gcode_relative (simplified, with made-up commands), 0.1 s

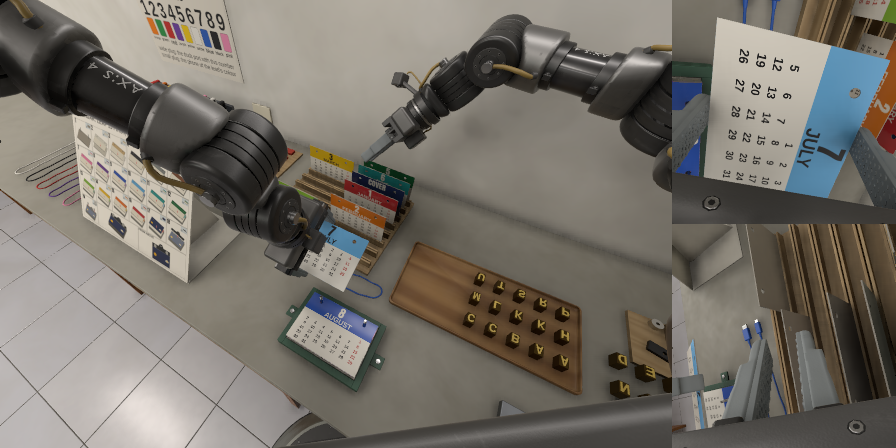R 627 -140 217, 7 67 -74, 70 -56 -44, 20. L 448 -4 147, 36 -28 -89, 71 -54 45, 104. Base. Head -6 50. Camera 128 -9 584, 64 -7 -76, -11 -99 0

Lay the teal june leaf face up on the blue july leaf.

T1 G91 G1 X6.9 Y-8.0 Z-5.2 A-2.2 B-3.1 C-0.1 S20.0
T2 G91 G1 X-21.6 Y1.4 Z-4.2 A2.4 B2.8 C0.2 S98.1
